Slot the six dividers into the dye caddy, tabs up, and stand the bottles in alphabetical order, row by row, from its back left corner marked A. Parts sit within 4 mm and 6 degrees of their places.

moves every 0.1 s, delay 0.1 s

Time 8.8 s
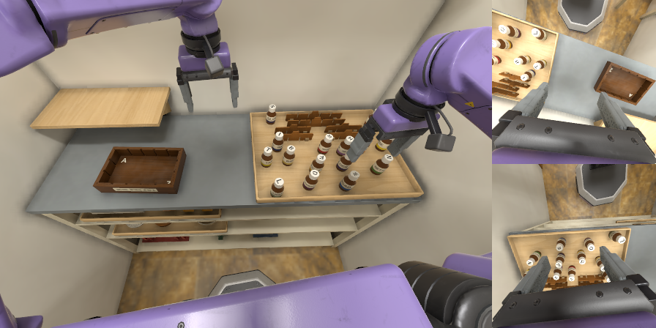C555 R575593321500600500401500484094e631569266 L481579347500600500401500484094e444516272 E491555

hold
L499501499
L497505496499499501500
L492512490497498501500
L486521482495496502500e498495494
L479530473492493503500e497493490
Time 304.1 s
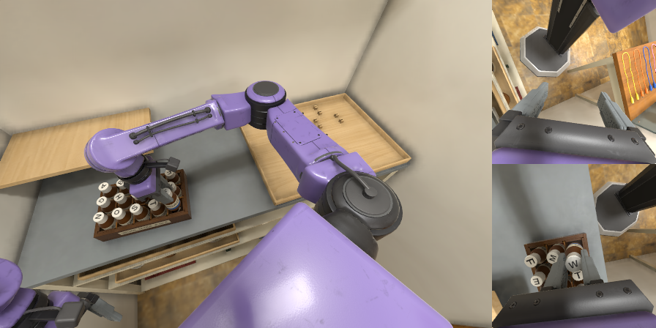C555 R445630312517598505527500404028e512577345 L433622230535586464482468407094e438504211 E456555

R500524500
R500524499
R500519500e500514498
R500514500
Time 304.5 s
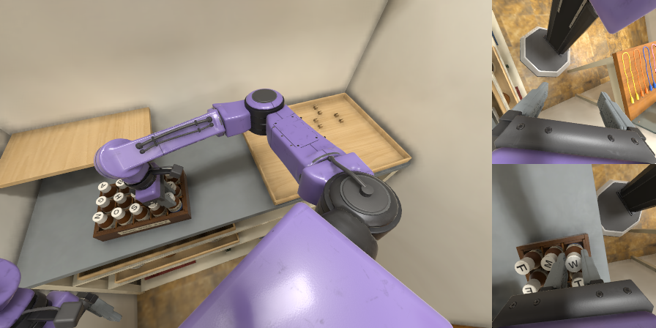C555 R445638312517598505527500404028e512581344 L433622230535586464482468407094e438504211 E456555

R500507500
hold
hold
hold
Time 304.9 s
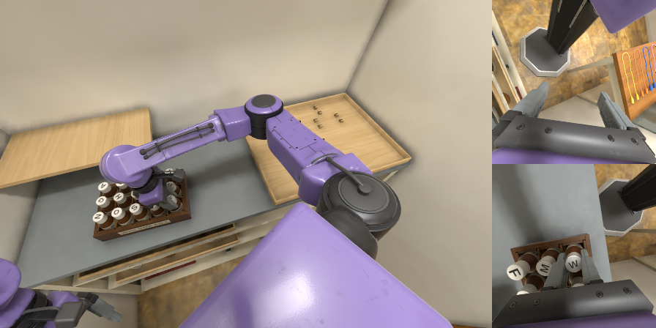C555 R445641312517598505527500404028e512584344 L433622230535586464482468407094e438504211 E456555

R500501500500500500510
R500501500500500500509
hold
hold
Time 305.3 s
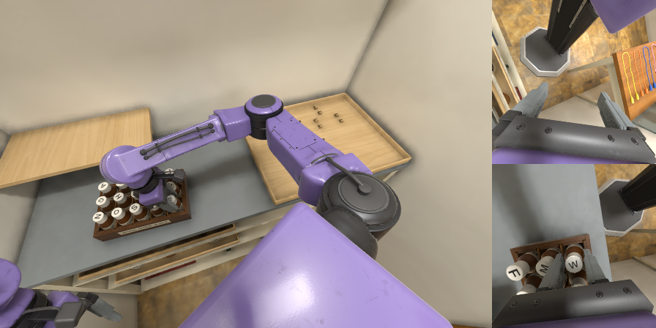C555 R445642312517598505527500404037e512584344 L433622230535586464482468407094e438504211 E456555

R500492500
R500478500
R500460500499500502500e503478504
R499445500498500506500e508472506
R498437499497500511540e515473508
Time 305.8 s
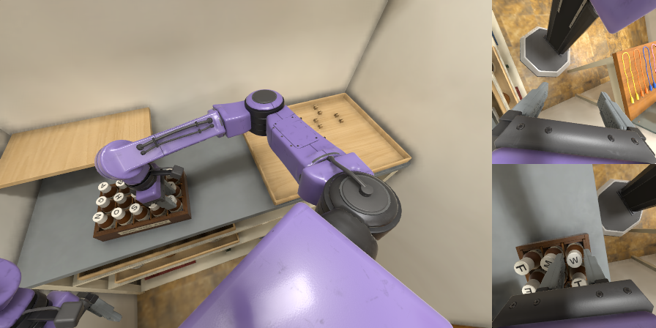C555 R445637312517599505527500404037e512580344 L433622230535586464482468407094e438504211 E456555

R496434499496500516540e521477509
R495440498495500516540e519483507
R493450498496500514517
R492465497497500509500
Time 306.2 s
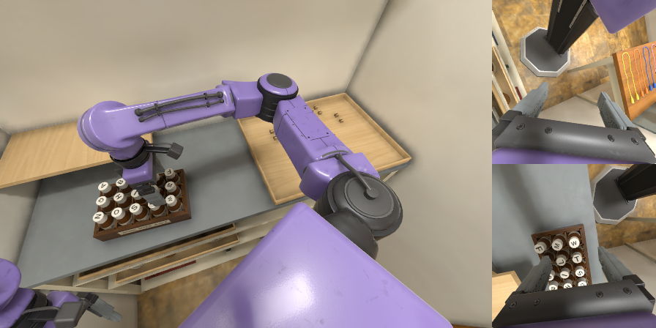C555 R443614312500600501527501404088e518572347 L433622230535586464482468407094e438504211 E456555

R492480498498500505500
R493491498
hold
hold
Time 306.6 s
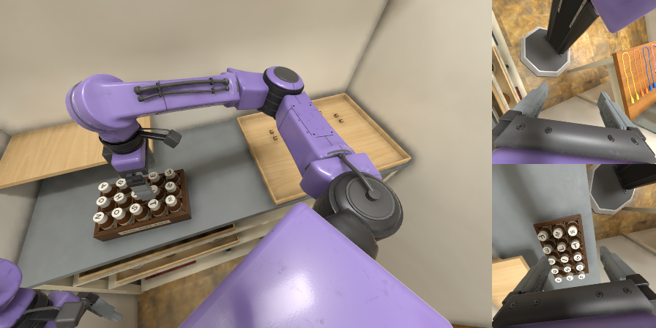C555 R441605311492600498527500404094e519569348 L433622230535586464482468407094e438504211 E456555

hold
R500500500
hold
hold
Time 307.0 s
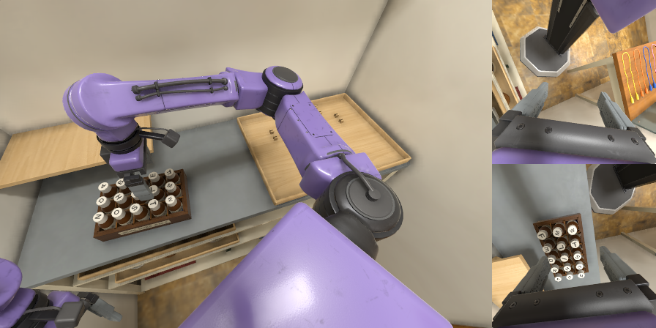C555 R441604311492600498527500404094e519569347 L433622230535586464482468407094e438504211 E456555

hold
hold
hold
hold
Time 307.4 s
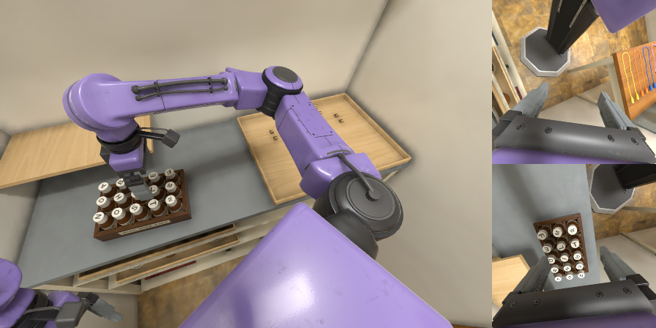C555 R441604311492600498527500404094e519569347 L433622230535586464482468407094e438504211 E456555

done
